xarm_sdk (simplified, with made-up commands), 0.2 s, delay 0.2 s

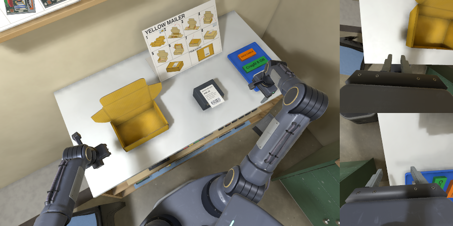R 359 -589 73, 1 0 -100, 100 -3 1, 80. L 445 199 170, 16 -14 -98, -3 -99 14, 24. Base. Camera 114 38 1078, 36 -18 -92, -52 -86 -3
right.set_servo_cartesian([359.1, -589.4, 73.1, 179.7, -0.3, 88.2])
right.set_gripper_position(616)
left.set_servo_cartesian([444.8, 199.4, 169.9, 171.9, -9.1, -0.6])
left.set_gripper_position(185)
base.move(0.0, 0.0, 0.0)

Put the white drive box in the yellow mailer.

right.set_servo_cartesian([361.3, -592.7, 70.0, 179.8, -0.5, 88.3])
left.set_servo_cartesian([447.2, 195.8, 169.4, 172.0, -9.0, -0.6])
base.move(42.5, -75.5, 0.1)
